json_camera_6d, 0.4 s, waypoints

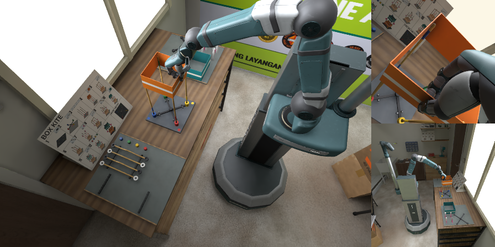R -36 -203 960, 17 54 83, -89 -28 37, 0, tips 15 30 125, 20 40 113, 5 42 111. Base. Camera 1076, -3 -48 -88
{"arm": {"position": [-0.036, -0.203, 0.960], "rotation": [-0.424, 0.797, -0.430, -0.889, -0.276, 0.366], "gripper": 0.000, "thumb": [0.015, 0.030, 0.125], "index": [0.020, 0.040, 0.113], "middle": [0.005, 0.042, 0.111]}, "base": [0.000, 0.000, 0.000]}

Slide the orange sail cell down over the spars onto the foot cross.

{"arm": {"position": [-0.034, -0.171, 1.019], "rotation": [-0.423, 0.796, -0.433, -0.890, -0.276, 0.363], "gripper": 0.000, "thumb": [0.019, 0.061, 0.113], "index": [0.018, 0.029, 0.104], "middle": [0.006, 0.032, 0.102]}, "base": [0.000, 0.000, 0.000]}
